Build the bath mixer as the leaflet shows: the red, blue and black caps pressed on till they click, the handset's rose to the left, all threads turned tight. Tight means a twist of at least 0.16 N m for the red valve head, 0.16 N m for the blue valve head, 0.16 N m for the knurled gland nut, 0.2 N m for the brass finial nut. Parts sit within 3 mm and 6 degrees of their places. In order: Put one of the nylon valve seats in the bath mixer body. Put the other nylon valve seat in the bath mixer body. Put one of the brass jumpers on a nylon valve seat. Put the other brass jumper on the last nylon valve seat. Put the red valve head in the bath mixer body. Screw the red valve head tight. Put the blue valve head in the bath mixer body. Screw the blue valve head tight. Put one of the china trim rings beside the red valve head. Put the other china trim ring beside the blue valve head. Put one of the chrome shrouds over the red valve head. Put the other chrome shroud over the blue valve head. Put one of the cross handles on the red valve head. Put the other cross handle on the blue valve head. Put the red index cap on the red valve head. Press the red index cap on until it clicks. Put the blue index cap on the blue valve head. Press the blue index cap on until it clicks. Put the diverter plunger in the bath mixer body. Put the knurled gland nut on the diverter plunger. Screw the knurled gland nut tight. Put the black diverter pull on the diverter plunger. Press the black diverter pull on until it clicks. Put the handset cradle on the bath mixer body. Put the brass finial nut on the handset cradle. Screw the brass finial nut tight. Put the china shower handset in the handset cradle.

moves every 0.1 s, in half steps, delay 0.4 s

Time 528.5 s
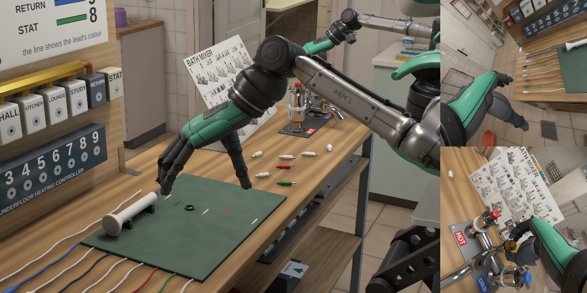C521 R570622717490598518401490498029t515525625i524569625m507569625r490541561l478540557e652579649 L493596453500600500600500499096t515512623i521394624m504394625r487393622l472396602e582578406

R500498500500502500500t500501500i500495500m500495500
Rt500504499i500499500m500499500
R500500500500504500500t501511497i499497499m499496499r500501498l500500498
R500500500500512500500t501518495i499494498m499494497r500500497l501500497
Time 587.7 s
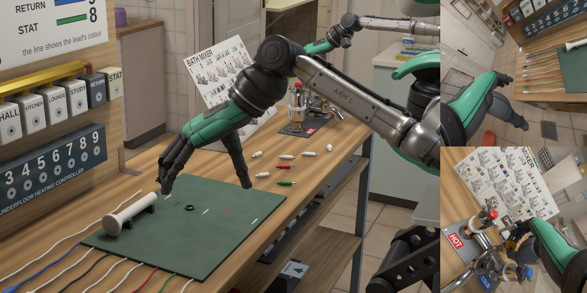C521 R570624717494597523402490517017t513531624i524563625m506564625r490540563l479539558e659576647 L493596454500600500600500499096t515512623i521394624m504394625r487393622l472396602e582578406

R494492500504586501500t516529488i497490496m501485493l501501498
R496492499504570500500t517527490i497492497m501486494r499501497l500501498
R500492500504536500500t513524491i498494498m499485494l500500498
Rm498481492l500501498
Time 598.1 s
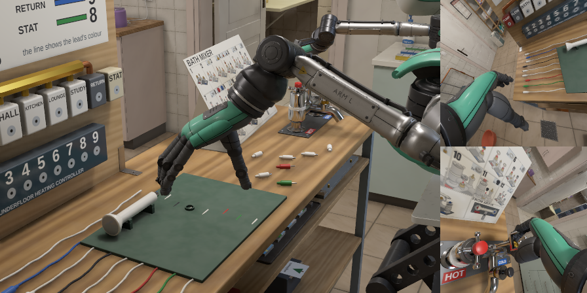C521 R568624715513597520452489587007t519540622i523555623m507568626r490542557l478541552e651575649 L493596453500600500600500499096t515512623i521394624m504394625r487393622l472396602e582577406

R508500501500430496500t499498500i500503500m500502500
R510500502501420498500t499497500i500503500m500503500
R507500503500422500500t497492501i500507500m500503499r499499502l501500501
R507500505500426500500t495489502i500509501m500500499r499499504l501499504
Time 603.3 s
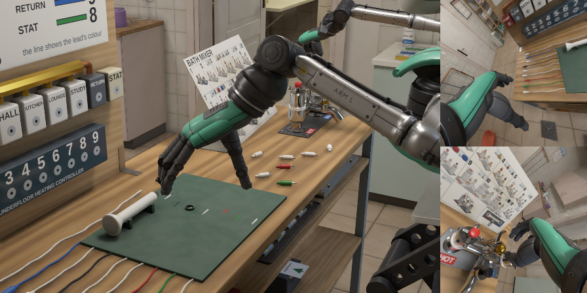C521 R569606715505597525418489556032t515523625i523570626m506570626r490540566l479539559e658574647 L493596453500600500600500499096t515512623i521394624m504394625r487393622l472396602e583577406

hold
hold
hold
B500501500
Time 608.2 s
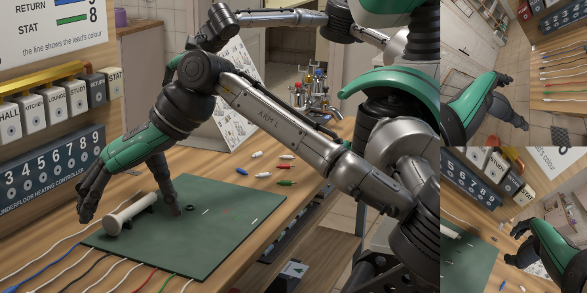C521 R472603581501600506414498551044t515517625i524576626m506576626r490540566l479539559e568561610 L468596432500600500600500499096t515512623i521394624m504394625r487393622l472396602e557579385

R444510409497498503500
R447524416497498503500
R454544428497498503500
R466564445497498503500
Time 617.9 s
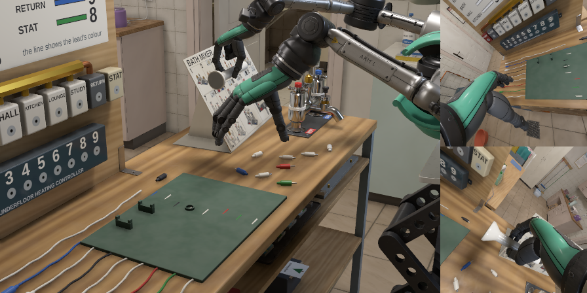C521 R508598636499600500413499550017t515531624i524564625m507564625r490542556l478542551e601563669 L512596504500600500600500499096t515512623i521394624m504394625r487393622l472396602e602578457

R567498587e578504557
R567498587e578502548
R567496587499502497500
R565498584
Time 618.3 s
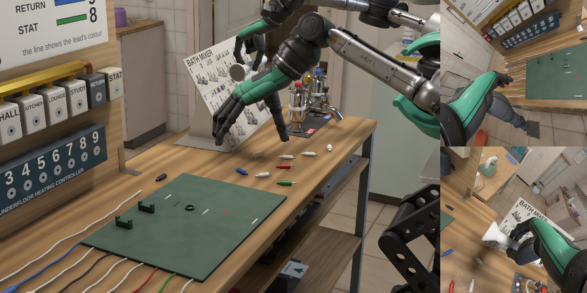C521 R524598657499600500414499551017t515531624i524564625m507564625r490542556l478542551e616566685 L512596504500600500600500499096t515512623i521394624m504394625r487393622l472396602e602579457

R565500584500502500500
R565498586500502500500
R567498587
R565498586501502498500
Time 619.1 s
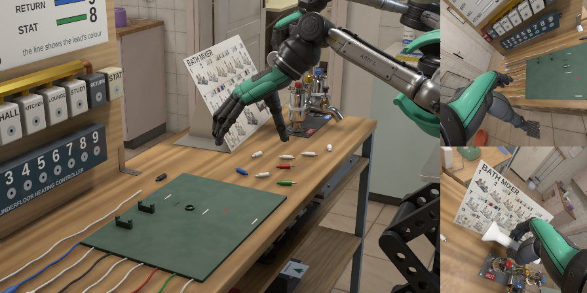C521 R552598694500600500415500553017t515531624i524564625m507564625r490542556l478542551e651571699 L512596504500600500600500499096t515512623i521394624m504394625r487393622l472396602e602578457

R543510554
R526518532
R510512513
hold
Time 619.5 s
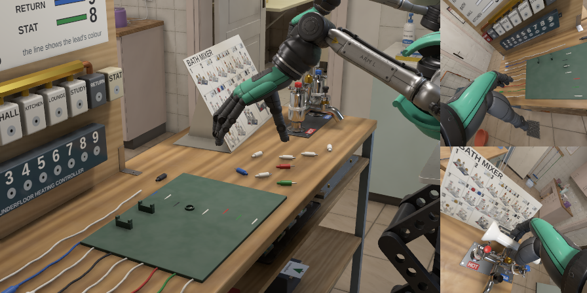C521 R564598709500600500416500553017t515531624i524564625m507564625r490542556l478542551e667573700 L512596504500600500600500499096t515512623i521394624m504394625r487393622l472396602e602579457

R498498499500502500500
hold
R501498498
hold
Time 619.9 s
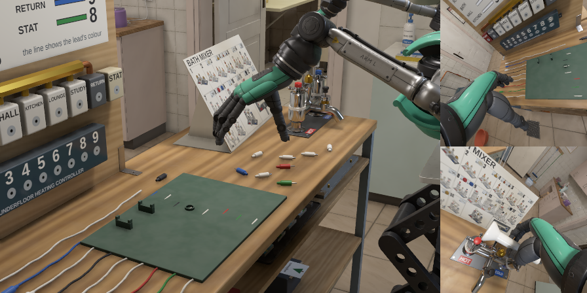C521 R567601713500600500416500554017t515531624i524564625m507564625r490542556l478542551e670574699 L512596504500600500600500499096t515512623i521394624m504394625r487393622l472396602e602579457

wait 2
R503508499500498500500
R504518500
R504522500
R504518501
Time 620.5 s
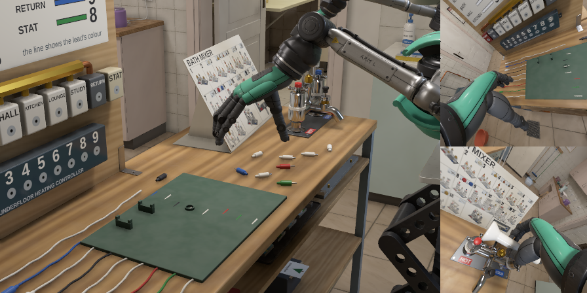C521 R567601713500600500416500554017t515531624i524564625m507564625r490542556l478542551e670574699 L512596504500600500600500499096t515512623i521394624m504394625r487393622l472396602e602579457

R502516501
R501514498
R501518498
R500520500
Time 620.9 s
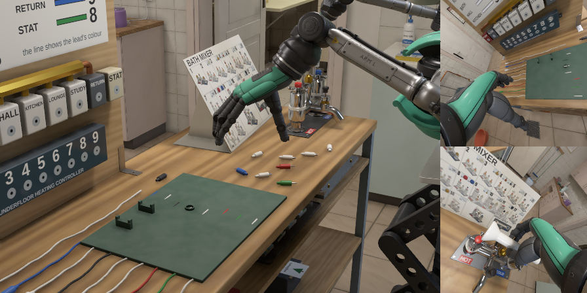C521 R568606713500600500416500554017t515531624i524564625m507564625r490542556l478542551e672575699 L512596504500600500600500499096t515512623i521394624m504394625r487393622l472396602e602579457

R500518500
R500514500
hold
hold
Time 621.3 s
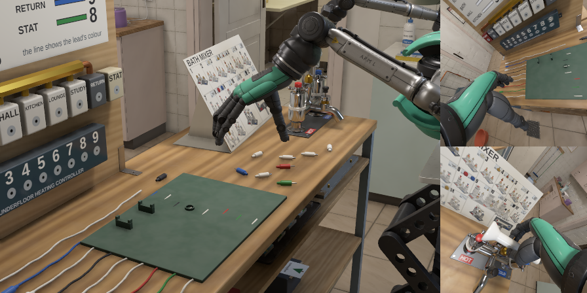C521 R568609713500600500416500554017t515531624i524564625m507564625r490542556l478542551e672576699 L512596504500600500600500499096t515512623i521394624m504394625r487393622l472396602e602579457

hold
R501498498t502514496i499493498m499493498
Rt500499500i500499500m500499500
Ri500501500m500501500
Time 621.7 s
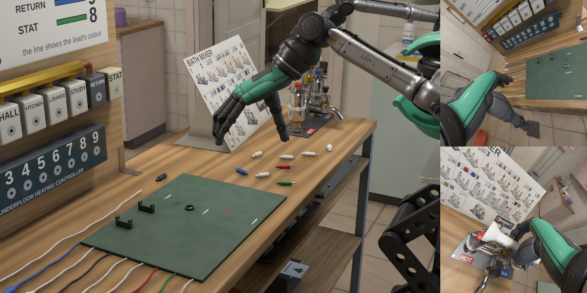C521 R568612713500600500416500554017t515531624i524564625m507564625r490542556l478542551e673577699 L512596504500600500600500499096t515512623i521394624m504394625r487393622l472396602e602579457

Rt500499500i500501500m500501500
Rt500499500i500502500m500502500
Rt500498500i500502500m500502500
Rt500491500i500509500m500509499r500500503l500499503
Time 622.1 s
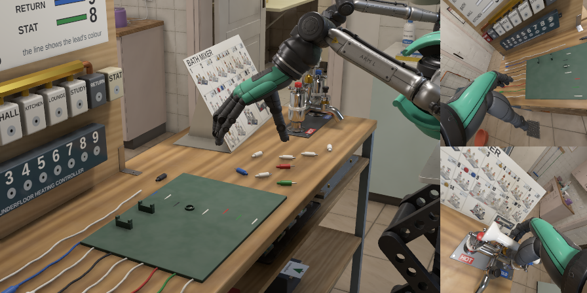C521 R568612713500600500416500554021t515529624i524565625m506565625r490542556l478542551e673577699 L512596504500600500600500499096t515512623i521394624m504394625r487393622l472396602e602579457

R500500500t500486500i500514500m500513499r500499504
Rt500484500i500516500m500515500r500497504l501498506
Ri500509500r500499505
Rt500494500r500500504l500500503
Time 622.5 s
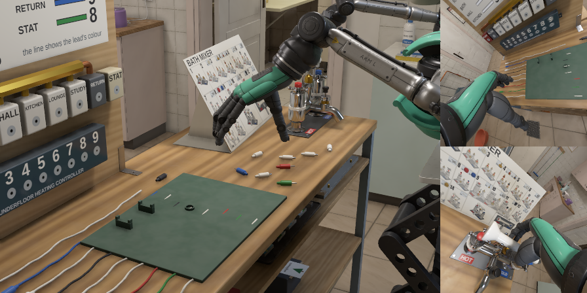C521 R568612713500600500416500554034t515523624i524572625m506572625r490542558l478541552e673577699 L512596504500600500600500499096t515512623i521394624m504394625r487393622l472396602e602579457

Rr500501503l500500502
Rr500500502
Rr500500502l501500501
R500492500l501500501
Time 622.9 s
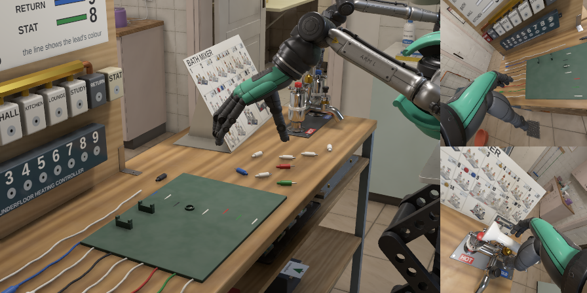C521 R568612713500600500416500554058t515510624i524584625m506584625r490540563l478539557e673577699 L512596504500600500600500499096t515512623i521394624m504394625r487393622l472396602e602579457

R500482500
R500462500
R502442501
R514430493
R536430480
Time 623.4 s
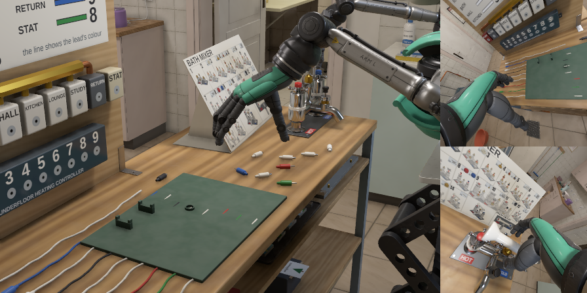C521 R568610713500600500416500554060t515509624i524584625m506584625r490540566l479539559e672576699 L512596504500600500600500499096t515512623i521394624m504394625r487393622l472396602e602579457

R555438470
R568450465
R563462467
R549472474
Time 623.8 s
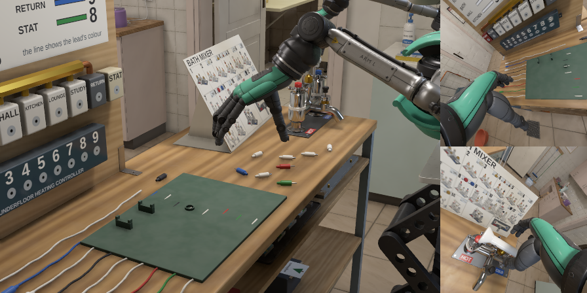C521 R573595710500600500416500554060t515509624i524584625m506584625r490540566l479539559e673574699 L512596504500600500600500499096t515512623i521394624m504394625r487393622l472396602e602579457

R527484485
R511494494
hold
R500500500
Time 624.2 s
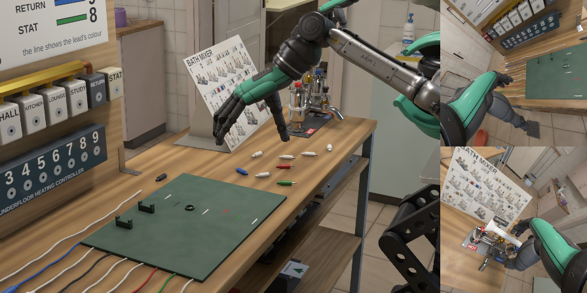C521 R585588704499600500416499554060t515509624i524584625m506584625r490540566l479539559e682574696 L513596504500600500600500499096t515512623i521394624m504394625r487393622l472396602e602579457

hold
hold
hold
hold
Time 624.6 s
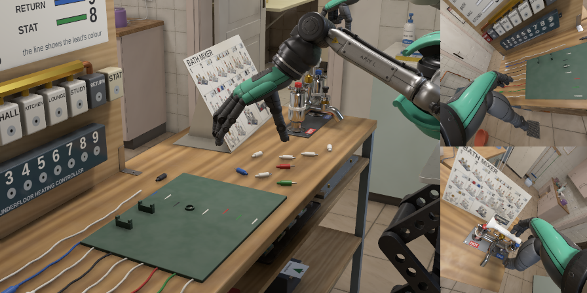C521 R585587704500600500416500554060t515509624i524584625m506584625r490540566l479539559e683574696 L512596504500600500600500499096t515512623i521394624m504394625r487393622l472396602e602579457

hold
hold
hold
hold
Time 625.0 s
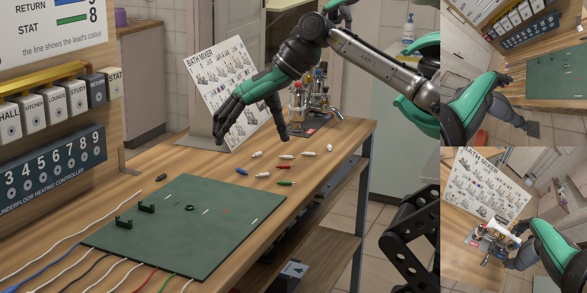C521 R585587704500600500416500554060t515509624i524584625m506584625r490540566l479539559e683574696 L512596504500600500600500499096t515512623i521394624m504394625r487393622l472396602e602579457

hold
hold
hold
hold
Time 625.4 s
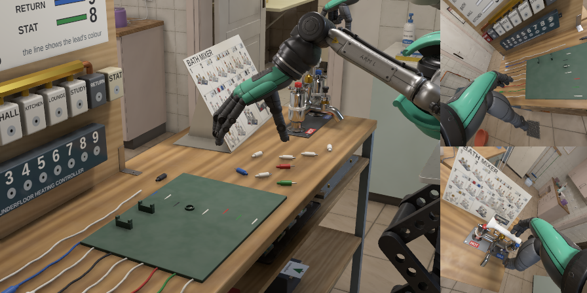C521 R585587704500600500416500554060t515509624i524584625m506584625r490540566l479539559e683574696 L512596504500600500600500499096t515512623i521394624m504394625r487393622l472396602e602579457

done
